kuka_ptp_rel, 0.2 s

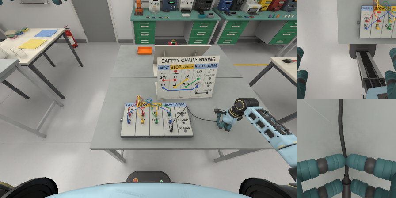R joints 9 56 -19 82 60 -77 22, 428 -451 873, 3 5 -100, 95 -32 1, 0, tips 19 -8 109, 19 7 108, -19 11 108, -19 -12 108. L joints 154 24 -138 53 -39 115 -74, 469 270 1469, 0 0 -100, 0 -100 0, 112, tips 19 66 131, 19 -66 131, -19 -66 131, -19 66 131. Torso joints 833. Base. Head 0 53. Camera 128 -1 1525, 60 0 -80, 0 -100 0

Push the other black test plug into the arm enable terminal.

R: PTP_REL {A1 -8.26, A2 2.66, A3 10.61, A4 7.66, A5 8.49, A6 1.61, A7 10.33}
L: PTP_REL {A1 -0.03, A2 -0.03, A3 0.00, A4 -0.07, A5 0.00, A6 0.02, A7 -0.03}
